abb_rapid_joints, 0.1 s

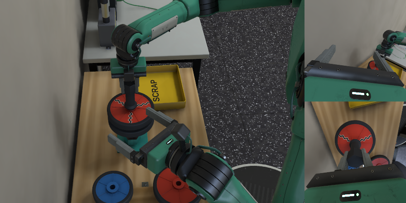R joints 75 -5 -78 66 -110 96 134, 615 138 284, 0 -1 -100, -91 -41 0, 35. L joints -2 31 48 132 -97 68 -27, 471 456 511, 92 -39 -7, -39 -91 -10, 110. Torso joints 763. Camera 266 918 1125, 22 -65 -73, -94 -33 0
T_ROB_R: MoveAbsJ [75.0,-4.7,-77.8,66.0,-109.7,96.0,133.7], vmax, fine, tool0;
T_ROB_R: g_MoveTo 35.3;
T_ROB_L: MoveAbsJ [-2.3,30.8,48.1,131.9,-96.9,67.7,-26.6], vmax, fine, tool0;
T_ROB_L: g_MoveTo 110.0;
Set_torso [762.9];

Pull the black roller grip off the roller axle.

T_ROB_R: MoveAbsJ [75.0,-4.4,-77.9,66.2,-109.4,95.8,131.3], vmax, fine, tool0;
T_ROB_R: g_MoveTo 25.3;
